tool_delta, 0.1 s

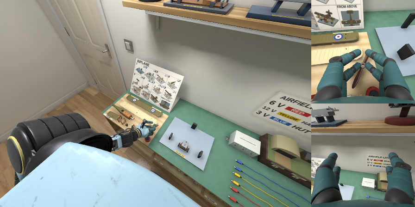R 469 141 88, 36 29 89, 92 5 -39, 112, tips 19 -66 131, 19 66 131, -19 66 131, -19 -66 131. L -27 667 328, 56 58 60, 74 -1 -67, 8, tips 19 12 131, 19 -12 131, -19 -13 131, -19 12 131. Base. Head 33 52. Camera 729, 0 79 62, 100 0 0

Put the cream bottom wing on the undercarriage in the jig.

R500500500 L492500504498500501501t500500500i500500500m500509497r500492497
